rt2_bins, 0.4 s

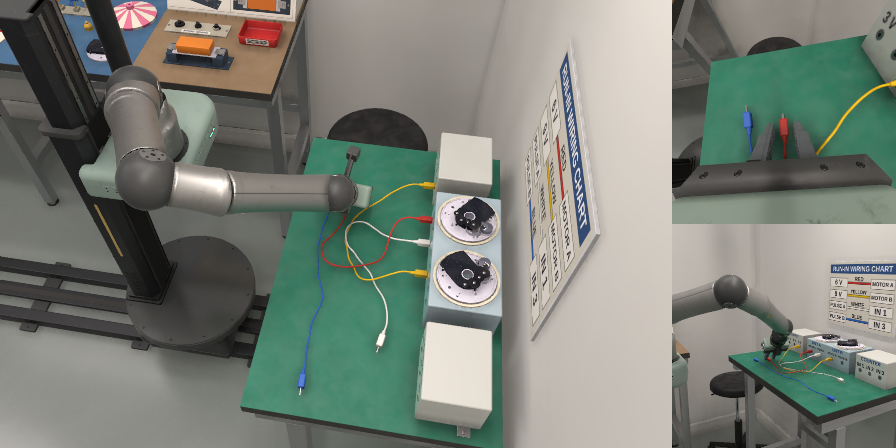R 519 -12 24, 8 67 -73, 99 -12 0, 27. Camera 616 -885 1042, -9 60 -79, 99 16 0

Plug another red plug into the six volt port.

0 128 131 124 128 128 128 193
